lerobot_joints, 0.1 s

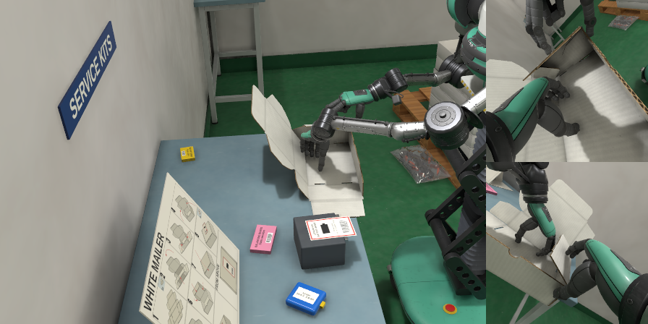R joints -2 16 -32 120 -25 -55 40, 459 -70 935, 45 4 -89, 89 6 45, 80, tips 14 -2 124, 22 93 125, 6 92 125, -10 41 62, -22 40 56. L joints 57 21 -68 61 88 -56 -62, 542 29 867, 8 0 -100, -10 100 -1, 62, tips 14 -5 124, 21 -78 124, 4 -86 125, -12 -87 122, -27 -88 109. Torso joints 353. Base. Camera 710 1475 1830, 4 -83 -55, -100 0 -7
{"right_j1.pos": -2.5, "right_j2.pos": 16.3, "right_j3.pos": -31.7, "right_j4.pos": 120.4, "right_j5.pos": -24.7, "right_j6.pos": -54.5, "right_j7.pos": 39.8, "right_grip.pos": 83, "right_thumb_x.pos": 13.6, "right_thumb_y.pos": -2.1, "right_thumb_z.pos": 124.3, "right_index_x.pos": 21.9, "right_index_y.pos": 92.7, "right_index_z.pos": 125.2, "right_middle_x.pos": 6.1, "right_middle_y.pos": 92.1, "right_middle_z.pos": 125.4, "right_ring_x.pos": -9.6, "right_ring_y.pos": 41.2, "right_ring_z.pos": 61.6, "right_little_x.pos": -21.6, "right_little_y.pos": 40.3, "right_little_z.pos": 55.6, "left_j1.pos": 57.3, "left_j2.pos": 21.5, "left_j3.pos": -67.9, "left_j4.pos": 61.1, "left_j5.pos": 88.3, "left_j6.pos": -55.8, "left_j7.pos": -61.5, "left_grip.pos": 65, "left_thumb_x.pos": 14.2, "left_thumb_y.pos": -4.8, "left_thumb_z.pos": 123.7, "left_index_x.pos": 20.6, "left_index_y.pos": -77.8, "left_index_z.pos": 124.1, "left_middle_x.pos": 4.0, "left_middle_y.pos": -86.0, "left_middle_z.pos": 125.1, "left_ring_x.pos": -12.4, "left_ring_y.pos": -86.6, "left_ring_z.pos": 121.7, "left_little_x.pos": -27.4, "left_little_y.pos": -88.5, "left_little_z.pos": 109.1, "t1.pos": 352.6, "forward.pos": 0.0, "left.pos": 0.0, "turn_left.pos": 0.0}

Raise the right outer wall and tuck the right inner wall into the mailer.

{"right_j1.pos": -1.8, "right_j2.pos": 16.2, "right_j3.pos": -31.8, "right_j4.pos": 119.6, "right_j5.pos": -23.9, "right_j6.pos": -54.7, "right_j7.pos": 39.4, "right_grip.pos": 81, "right_thumb_x.pos": 14.6, "right_thumb_y.pos": 0.2, "right_thumb_z.pos": 124.7, "right_index_x.pos": 23.8, "right_index_y.pos": 92.7, "right_index_z.pos": 125.2, "right_middle_x.pos": 6.1, "right_middle_y.pos": 91.9, "right_middle_z.pos": 125.4, "right_ring_x.pos": -9.6, "right_ring_y.pos": 40.8, "right_ring_z.pos": 62.7, "right_little_x.pos": -20.5, "right_little_y.pos": 39.4, "right_little_z.pos": 56.7, "left_j1.pos": 57.2, "left_j2.pos": 21.2, "left_j3.pos": -68.0, "left_j4.pos": 60.6, "left_j5.pos": 88.1, "left_j6.pos": -55.9, "left_j7.pos": -61.6, "left_grip.pos": 64, "left_thumb_x.pos": 14.9, "left_thumb_y.pos": -8.7, "left_thumb_z.pos": 124.0, "left_index_x.pos": 21.2, "left_index_y.pos": -85.2, "left_index_z.pos": 125.0, "left_middle_x.pos": 4.0, "left_middle_y.pos": -86.1, "left_middle_z.pos": 125.1, "left_ring_x.pos": -12.8, "left_ring_y.pos": -87.0, "left_ring_z.pos": 121.7, "left_little_x.pos": -27.6, "left_little_y.pos": -88.6, "left_little_z.pos": 109.1, "t1.pos": 352.3, "forward.pos": 0.0, "left.pos": 0.0, "turn_left.pos": 0.0}
